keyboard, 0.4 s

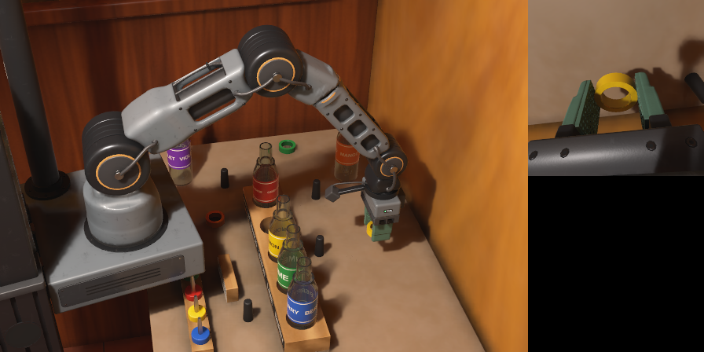R 238 1104 1196, 1 100 0, -19 0 98, 42. Base. Camera 1178, 0 63 78, 100 0 0

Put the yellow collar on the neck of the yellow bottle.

> a56 r67 s15 x6
